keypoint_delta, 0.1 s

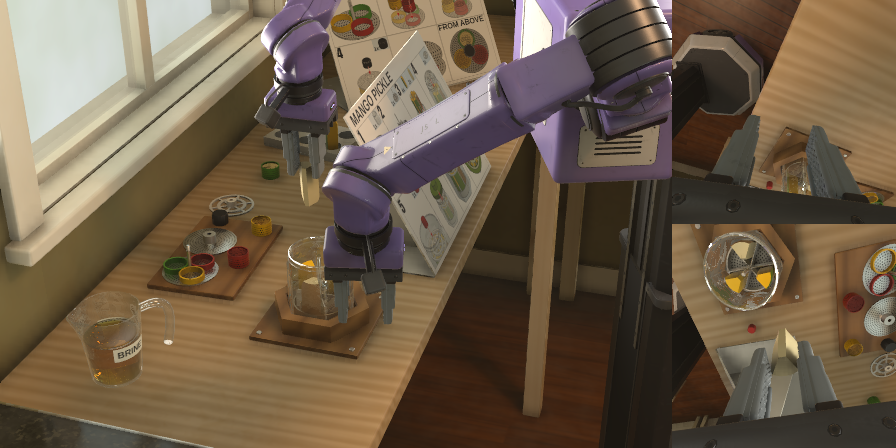R -63 718 1487, 3 99 12, -95 -1 31, 28. L 18 777 1183, 1 98 21, -100 -1 8, 46. Base. Camera 944, -1 48 88, 100 3 0

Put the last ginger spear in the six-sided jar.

R520520447496501500505501498 L500500500 B500500500
